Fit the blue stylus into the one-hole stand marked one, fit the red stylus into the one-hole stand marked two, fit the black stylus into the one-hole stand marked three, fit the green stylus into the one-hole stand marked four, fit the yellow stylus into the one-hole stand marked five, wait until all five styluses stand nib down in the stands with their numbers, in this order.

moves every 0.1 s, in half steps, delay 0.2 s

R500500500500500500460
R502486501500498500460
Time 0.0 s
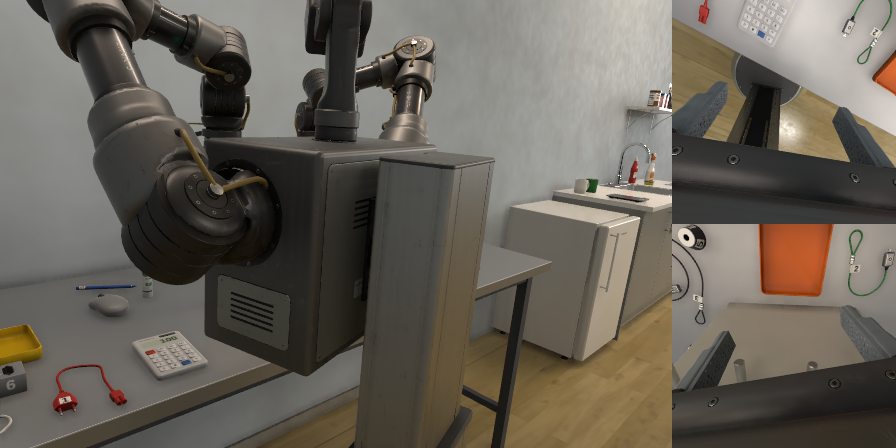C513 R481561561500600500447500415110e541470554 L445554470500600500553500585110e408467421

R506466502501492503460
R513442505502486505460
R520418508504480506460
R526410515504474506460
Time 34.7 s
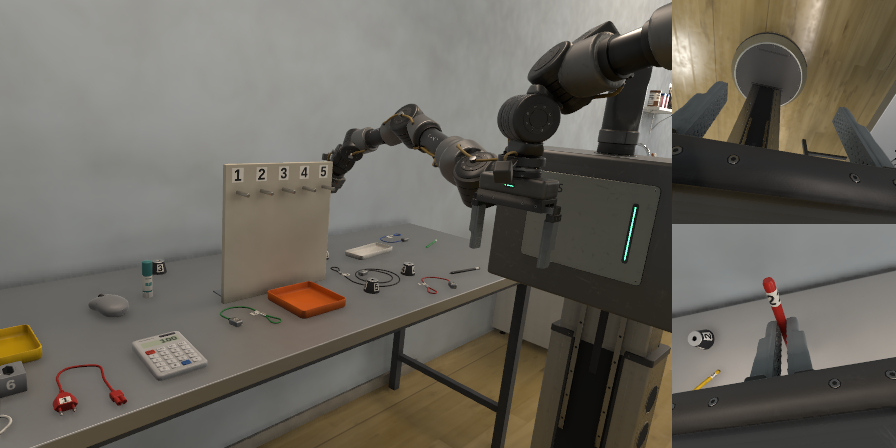C513 R475582678458579544571499570008e547508603 L567554433500600500433500575110e605467384

R508502507 L503498508
hold
L503498503
R499498497
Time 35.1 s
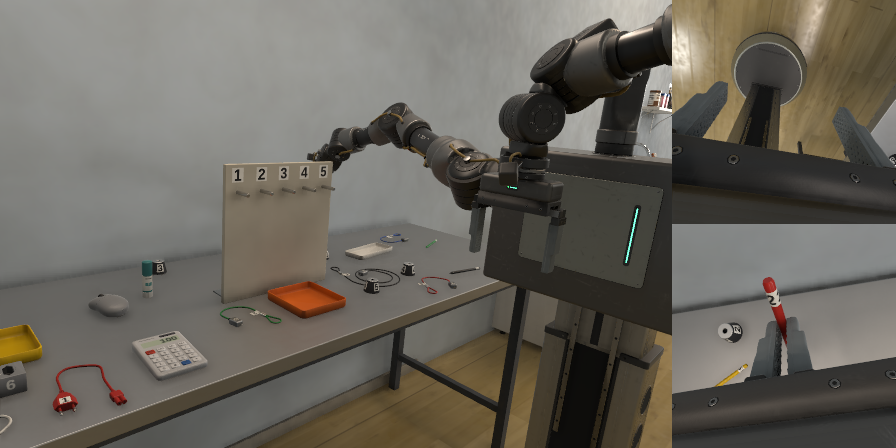C513 R470583674456579542569500572008e543508599 L567554431500600500432500573110e605467382

hold
hold
hold
hold
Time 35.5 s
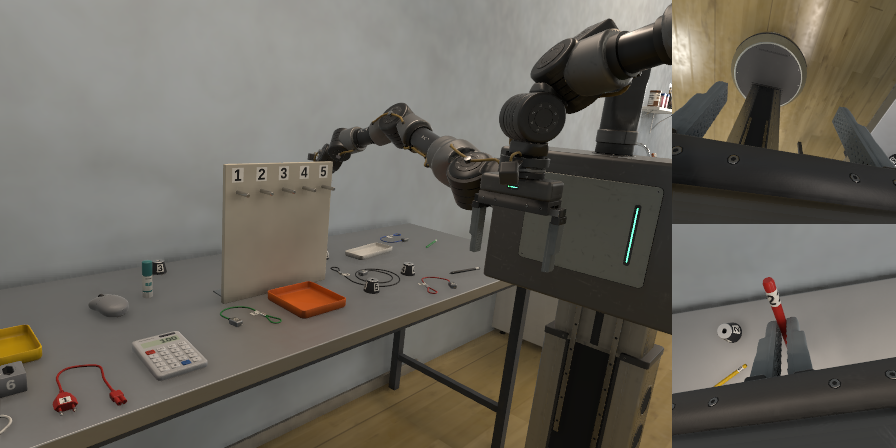C513 R470582673456579542569500572008e543508599 L567554430500600500432500573110e606467382

hold
R505496515505494504500 B500500500
R507492531509490510500
R506492539513484516500
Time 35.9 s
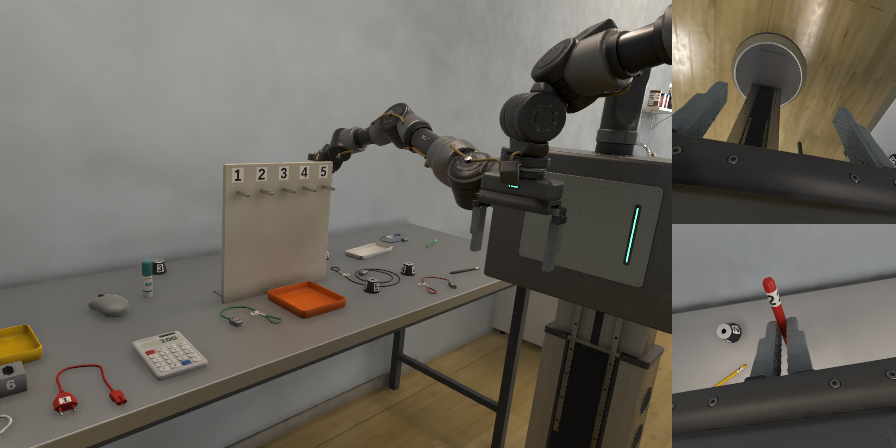C513 R470582675455578543568500573008e544509600 L567554431500600500432500573110e606467382

R503496536517482522500
R498498525519482527500
R493500512519484527500
R488502504519484527500
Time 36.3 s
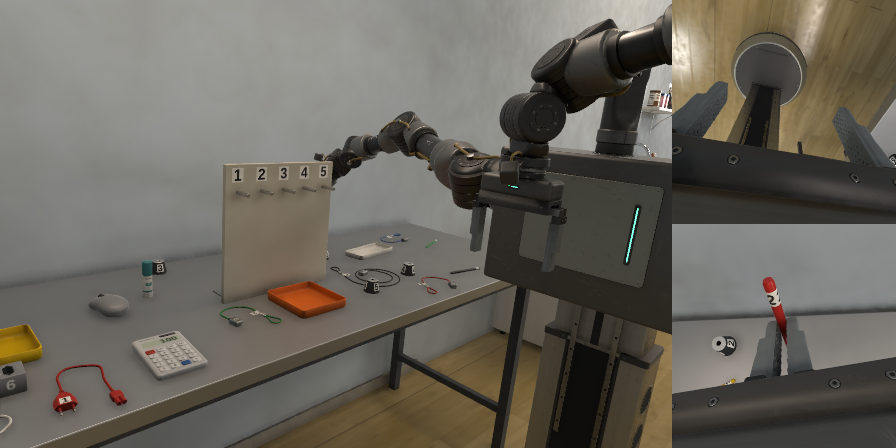C513 R471582682438565544558500581008e552516604 L567554431500600500432500573110e606467382

R483506495518484529500
R482508491517488528500
R484510487512490524500
R488508487508494516500
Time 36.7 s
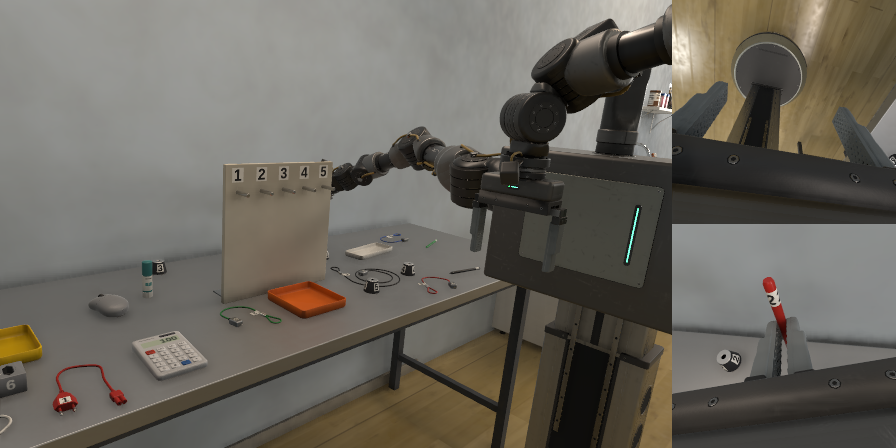C513 R467583682422544544549500587008e560527607 L567554431500600500432500573110e606467382

R492506488506496511500
R497502492504498506500
hold
hold
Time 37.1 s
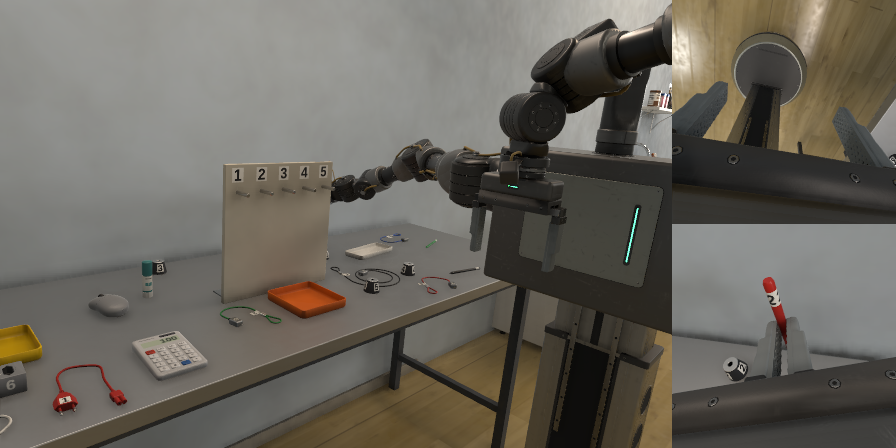C513 R465584680417535544546500589008e562532607 L567554431500600500432500573110e606467382

R500500500
R497500497
R484500485
R469498470
R450500454
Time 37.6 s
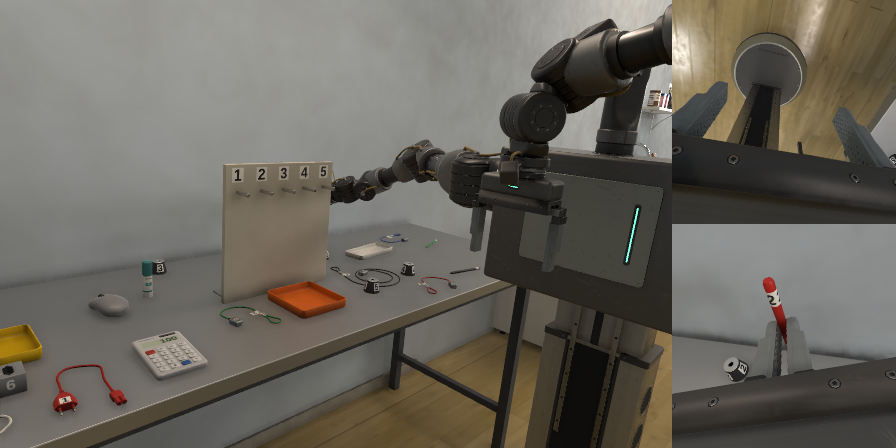C513 R465584679417534544546500589008e562533607 L567554431500600500432500573110e606467382

R437502442
R429504435
R429508435
R435514441
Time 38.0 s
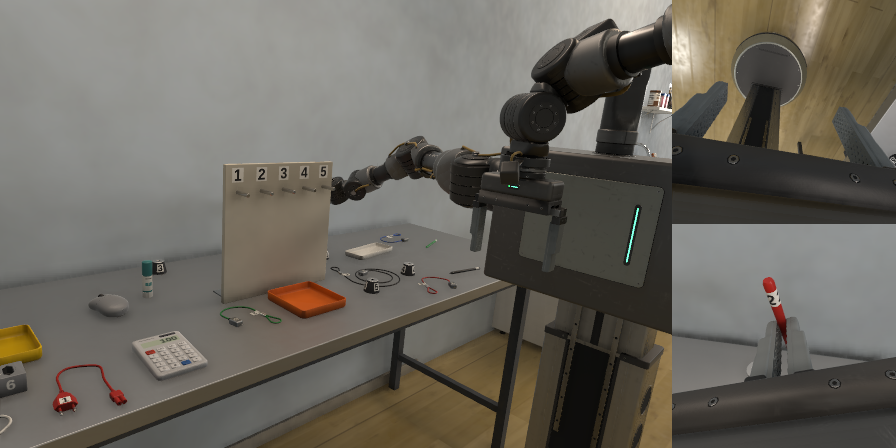C513 R451585667417534544546500589008e555530606 L567554431500600500432500573110e606467382

R445520450
R464526466
R484530485
R496528494
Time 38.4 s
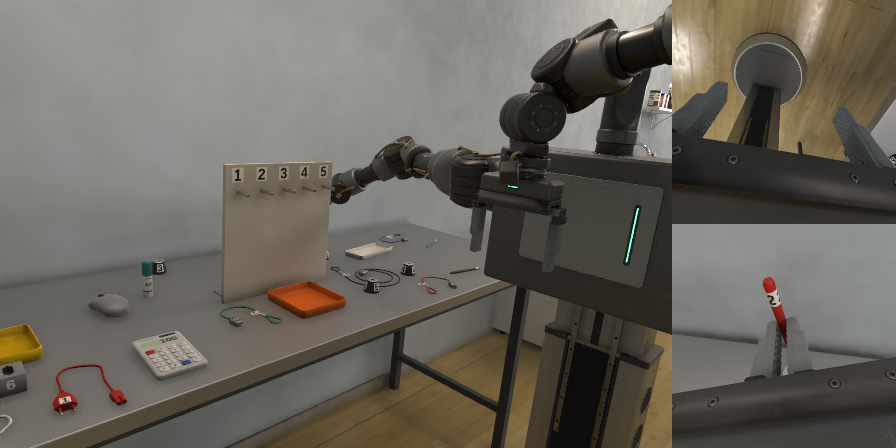C513 R440588656417534543546500589008e548531604 L567554431500600500432500573110e606467382

R501522498
R500522500
R500524500
R501524498
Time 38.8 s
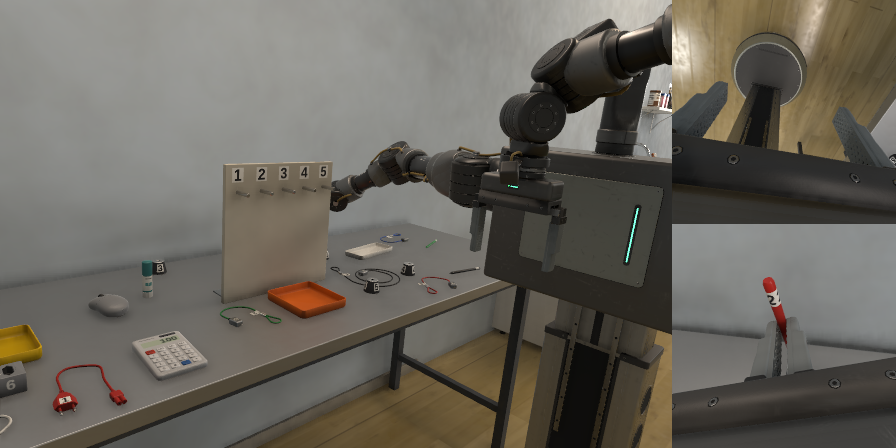C513 R439595656417534544546500589008e544536603 L567554431500600500432500573110e606467382

R500522500
R502522501
R503518499
R502512501
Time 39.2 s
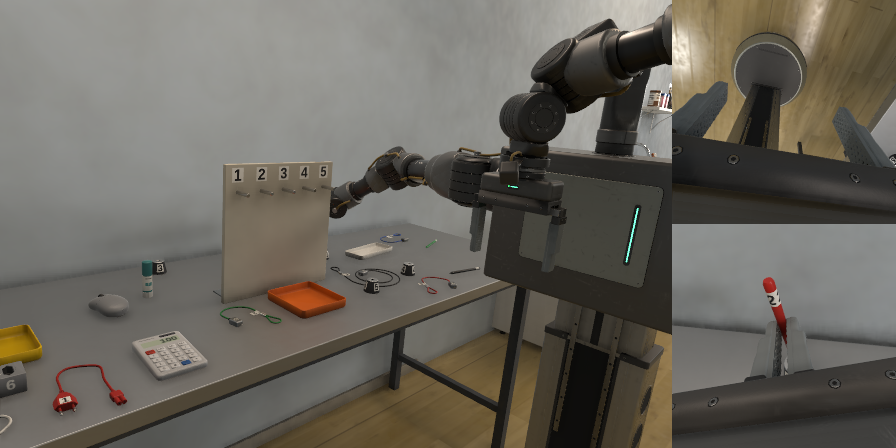C513 R438600655417534543546500589008e543539603 L567554431500600500432500573110e606467382

R500508500
hold
hold
hold
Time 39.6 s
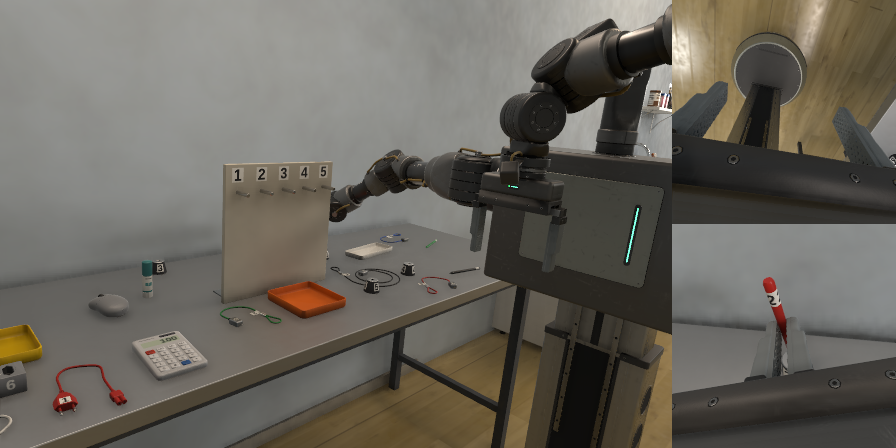C513 R438602655417534544546500589008e542541602 L567554431500600500432500573110e606467382

R500502500498500499523
hold
hold
hold
R501500498
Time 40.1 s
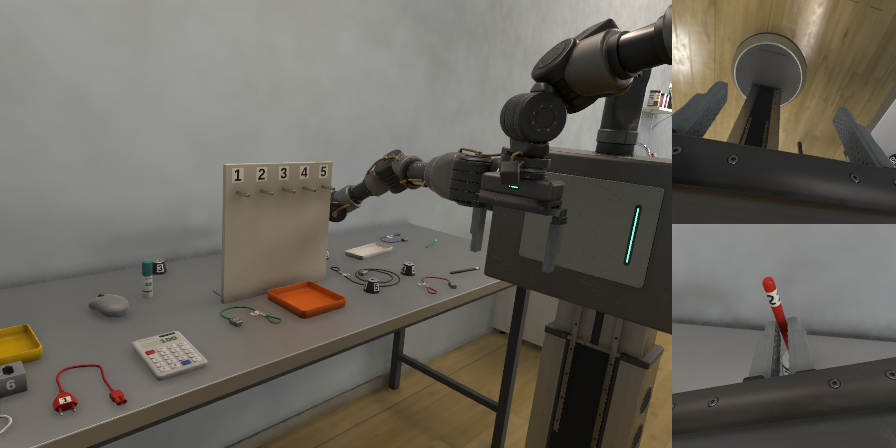C513 R439602655417534544546500589018e542541602 L567554431500600500432500573110e606467382

hold
R503496499
R514490493e520492508
R529482488
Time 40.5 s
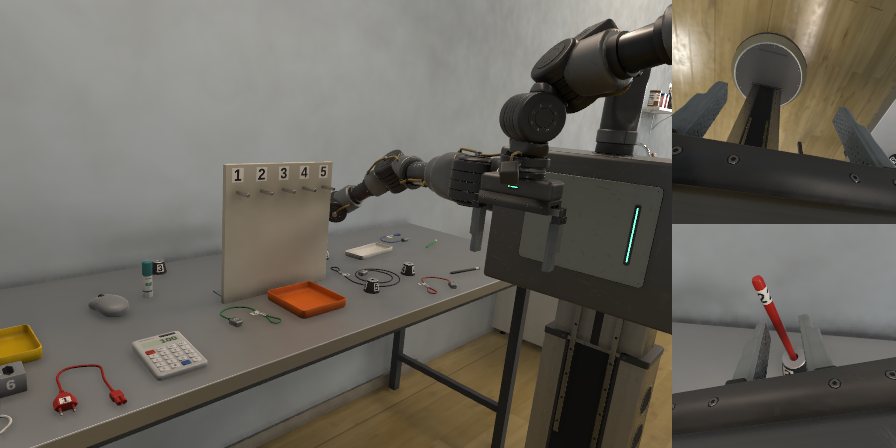C513 R439602655417534543546500589031e542541602 L567554431500600500432500573110e606467382

R544466488499500497500
R552452489496500494500
R550442505493502486500
R545438522487506478500
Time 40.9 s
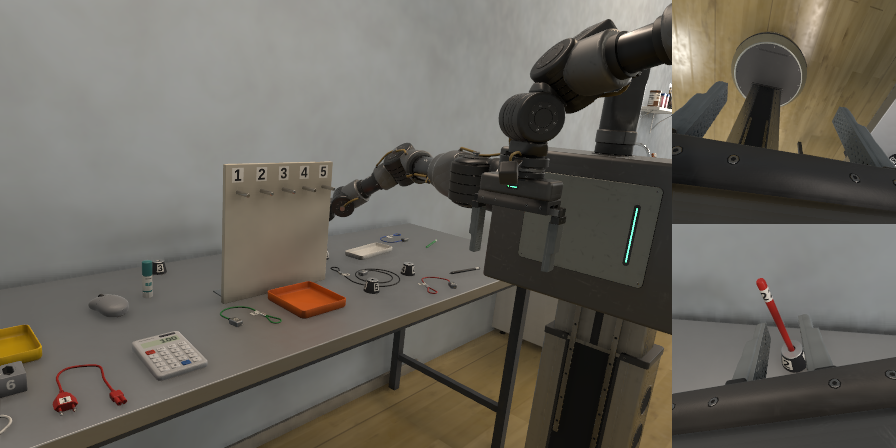C513 R446597653418536543547500588031e549536605 L567554431500600500432500573110e606467382

R548442526484508470500
R554448522481512467500
R567452516476518462500
R578460505473522461500
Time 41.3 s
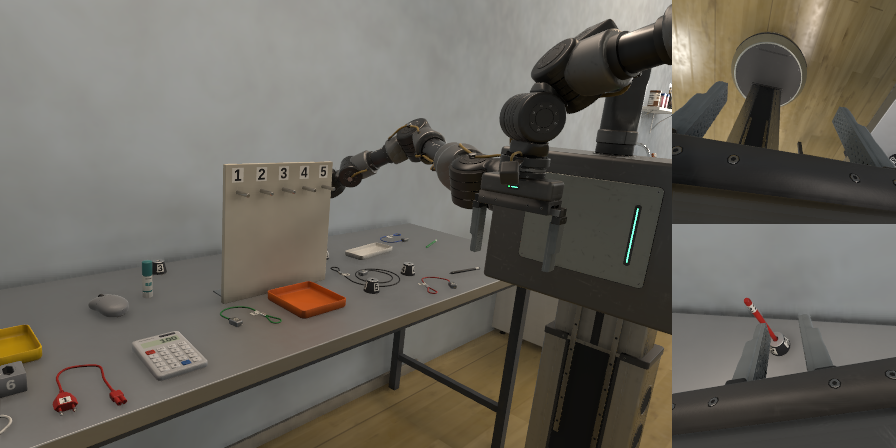C513 R456585657428554543551500586031e557518605 L567554431500600500432500573110e606467382

R585472493470526462500
R588484486469528464500
R587494477467530463500
R587500471466532467500
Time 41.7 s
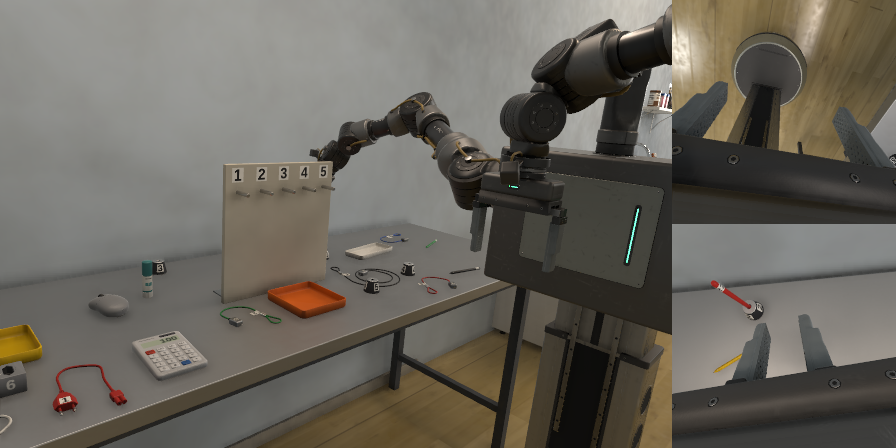C513 R473577657454580539565501576031e556500600 L567554431500600500432500573110e606467382

R586506464466534471500
R586510457466536473500
R586518453463536474500e494502500
R580524451463536479500e501512507
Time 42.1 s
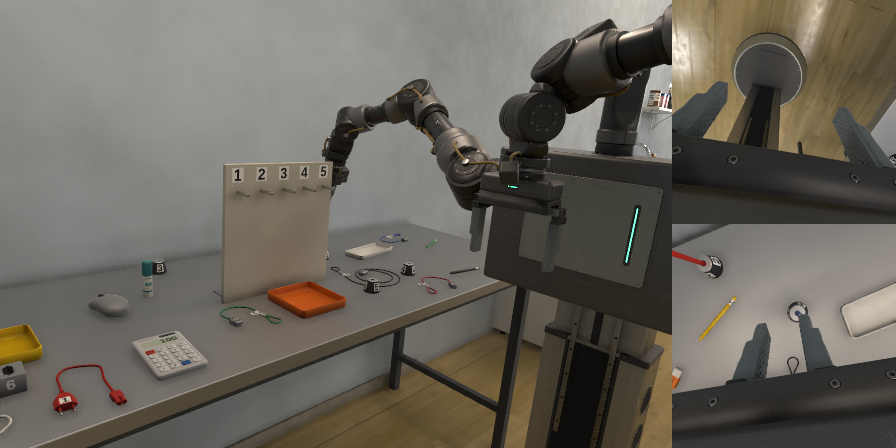C513 R492577650482595525582501558031e553492596 L567554431500600500432500573110e606467382

R574532446462540482500e507514509
R567536445463540485500e513520512
R557538450468536489500
R543536457473530493500
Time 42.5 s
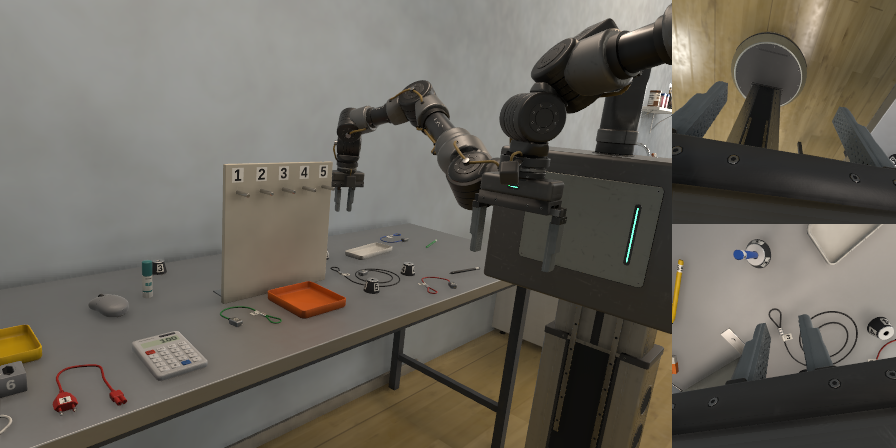C513 R509582639499600500595501532031e554493596 L567554431500600500432500573110e606467382

R530530469480524496500
R519522480486516497500
R509512489
R502504494498502499500
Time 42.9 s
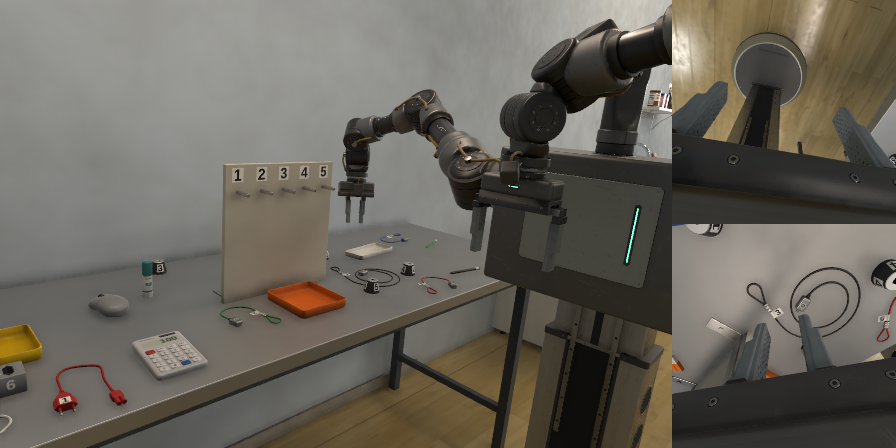C513 R517589630502598482599500511031e559498600 L567554431500600500432500573110e606467382

hold
hold
hold
B502500494
B504500484
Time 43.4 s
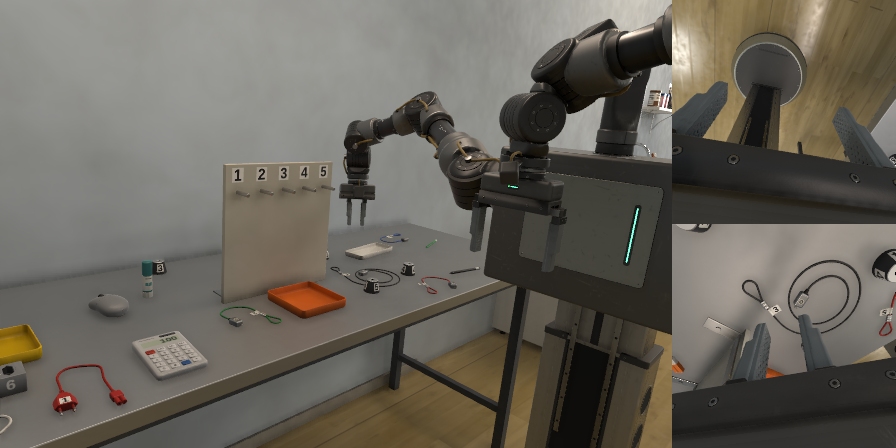C513 R518590629502598480600500509031e560499600 L567554431500600500432500573110e606467382

B508500472
R501500503 B511500461
B513499451
R502500501 L497500501 B516499442
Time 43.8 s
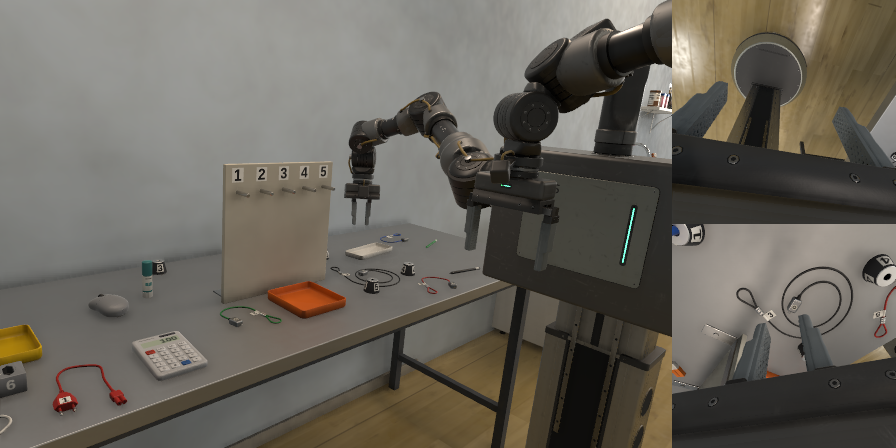C513 R523590633501598480600500505031e564499602 L564554432500600500435500576110e600467382

B518499435
B520499429
R500500500 B521498425
R502500501500502500500 B521498422
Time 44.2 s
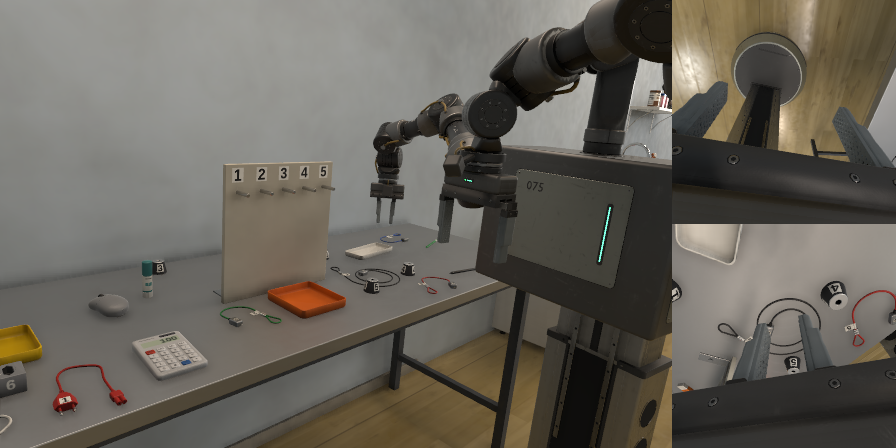C513 R546590645498598480599500488031e581499607 L552554440500600500449500586110e579467385

B521498422
B521498424
B521498427
B519499432
